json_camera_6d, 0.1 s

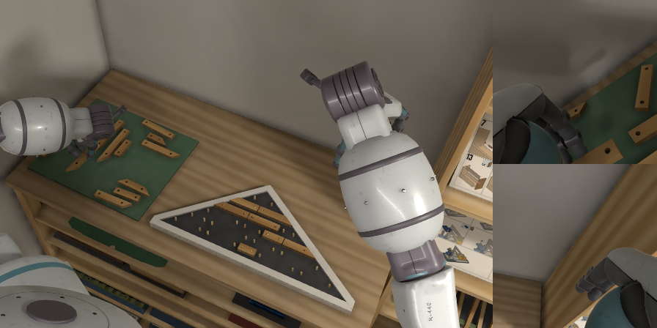R 238 -41 1104, -4 63 78, 78 -47 41, 119, tips 21 -14 152, 30 130 154, 6 130 155. L -499 -34 1690, -5 62 78, 87 40 -27, 19, tips 21 -37 154, 34 -77 155, 9 -77 155. Base. Camera 1391, 3 -63 -78
{"right": {"position": [0.238, -0.041, 1.104], "rotation": [-0.624, -0.621, 0.474, 0.780, -0.468, 0.415], "gripper": 0.119, "thumb": [0.021, -0.014, 0.152], "index": [0.030, 0.130, 0.154], "middle": [0.006, 0.130, 0.155]}, "left": {"position": [-0.499, -0.034, 1.690], "rotation": [0.483, -0.668, 0.566, 0.874, 0.404, -0.269], "gripper": 0.019, "thumb": [0.021, -0.037, 0.154], "index": [0.034, -0.077, 0.155], "middle": [0.009, -0.077, 0.155]}, "base": [0.000, 0.000, 0.000]}

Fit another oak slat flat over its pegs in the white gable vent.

{"right": {"position": [0.238, -0.041, 1.104], "rotation": [-0.624, -0.622, 0.473, 0.780, -0.468, 0.414], "gripper": 0.119, "thumb": [0.021, -0.014, 0.152], "index": [0.030, 0.130, 0.154], "middle": [0.006, 0.130, 0.155]}, "left": {"position": [-0.457, -0.016, 1.672], "rotation": [0.712, -0.525, 0.467, 0.701, 0.574, -0.423], "gripper": 0.004, "thumb": [0.021, -0.041, 0.153], "index": [0.033, -0.076, 0.154], "middle": [0.009, -0.076, 0.154]}, "base": [0.000, 0.000, 0.000]}
